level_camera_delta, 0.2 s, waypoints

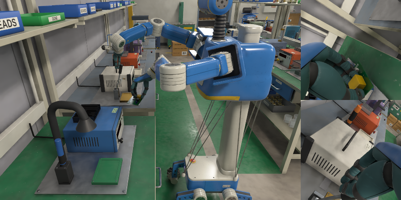R -239 415 1374, -14 99 0, 2 0 100, 0, tips 16 39 125, 21 53 126, 4 52 126. L -72 486 1051, -16 97 -21, 96 10 -27, 19, tips 15 -29 124, 22 -63 125, 4 -64 125. Base. Camera 655, -1 44 90, 100 2 0

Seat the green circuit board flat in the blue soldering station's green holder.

R500500500t499503500i500497499m500498499 L500497441499495499485t501488496i500507498m500504498 B500500500
